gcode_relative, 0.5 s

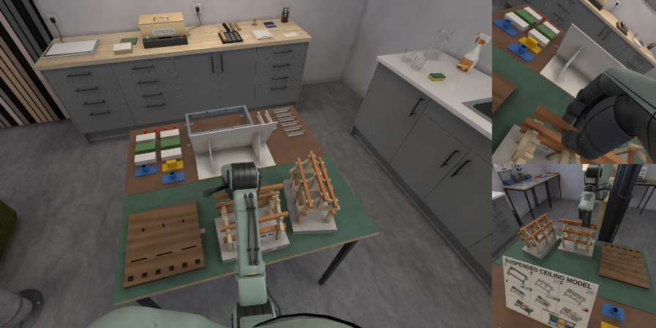R 423 430 256, 0 0 -100, 58 82 0, 7, tips 20 42 148, 31 68 150, 8 69 150, -13 51 67. Base. Head 42 47. Camera 89 54 951, 50 46 -74, 68 -74 0

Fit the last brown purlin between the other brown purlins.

G91 G1 X-18.1 Y-27.0 Z-4.1 A0.9 B-0.8 C0.3 S0.0
